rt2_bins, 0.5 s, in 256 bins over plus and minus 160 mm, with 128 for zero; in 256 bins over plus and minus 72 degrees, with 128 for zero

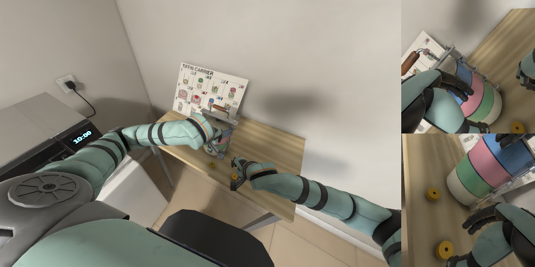R 366 -23 61, 1 0 -100, 89 45 1, 46, tips 13 10 105, 20 69 106, 6 69 105. L 388 87 172, 4 0 -100, -98 19 -4, 46, tips 13 -10 105, 20 -69 106, 5 -68 105. Base. Head 20 47. Camera 84 28 592, 61 23 -75, 34 -94 -1

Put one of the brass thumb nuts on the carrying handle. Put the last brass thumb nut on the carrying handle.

0 127 129 122 128 128 128 109 128 128 128 128 128 128 128 128 128 128 128 48 128 132 126 109 128 128 128 128 128 128 128 128 128 128 128 128 128 128
